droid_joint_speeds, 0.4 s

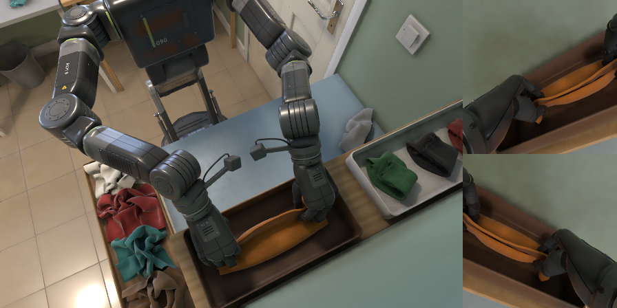R joints 97 21 -83 57 -116 59 -133, 715 -120 390, 20 16 -97, 98 -5 20, 6, tips 15 34 125, 20 55 126, 4 56 125, -13 49 121, -29 54 110. L joints 84 6 -48 50 36 -71 36, 719 53 390, 19 -16 -97, -98 -1 -19, 5, tips 16 -36 125, 23 -55 126, 4 -56 125, -12 -49 120, -29 -54 110. Torso joints 393. Base. Camera 777 -135 1043, -36 16 -92, 45 89 -3

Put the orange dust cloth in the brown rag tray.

[0.02, -0.02, 0.01, -0.03, 0.07, 0.09, -0.04, 0.66, -0.002, -0.038, 0.006, 0.001, 0.034, 0.002, 0.002, 0.031, 0.001, 0.002, 0.039, -0.001, 0.004, 0.023, -0.002, 0.03, 0.00, 0.02, -0.01, 0.05, -0.08, -0.04, 0.67, -0.001, 0.040, 0.006, -0.001, -0.035, 0.002, -0.001, -0.022, 0.002, 0.003, -0.040, -0.002, 0.004, -0.023, -0.004, 0.000, 0.000, 0.000, 0.000]
